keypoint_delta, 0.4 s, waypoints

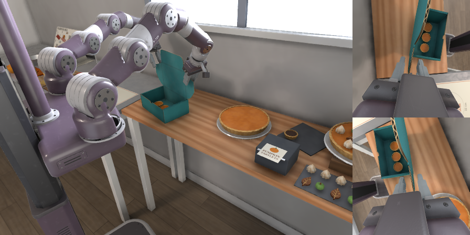R 21 481 1087, -28 87 41, 82 -1 58, 34. L -145 474 1324, 29 87 -40, -82 1 -57, 34. Base. Camera 675, -5 53 85, 100 9 0

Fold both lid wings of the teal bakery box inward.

R498506502499499501499499501 L503508496500500499500500500 B500500500
